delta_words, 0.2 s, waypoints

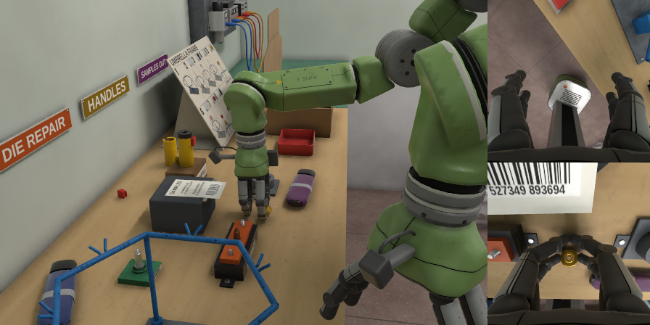R 13 501 893, 5 100 -1, 16 0 99, 0, tips 19 -5 146, 18 8 146, -18 21 146, -18 -21 146. L 140 344 344, -10 100 1, -62 -7 78, 126, tips 18 74 147, 18 -74 147, -18 -74 147, -18 74 147. Base. Camera 522, -1 40 92, 100 3 0

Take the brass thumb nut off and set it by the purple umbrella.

R left 4 down 1 away 1 tipaway 0t500503499i500497499m500496499r500504499 L right 0 B500500500
